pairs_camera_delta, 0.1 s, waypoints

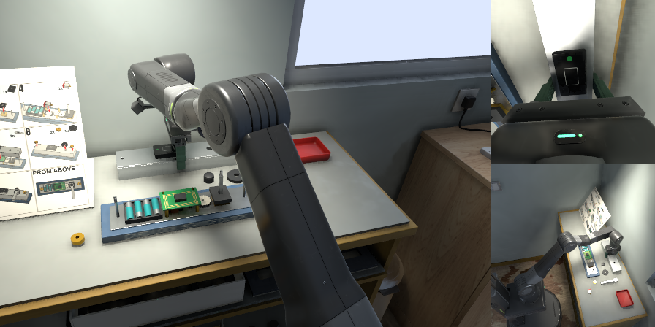R -171 -19 964, -7 81 58, -31 -57 76, 68. Base. Camera 587, 7 -81 -58

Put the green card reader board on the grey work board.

position x=+0 y=+0 z=+0 rotation rx=-0.2 ry=+0.3 rz=-0.2 grip=+14 | base forward=+0 left=+0 turn_left=+0.0
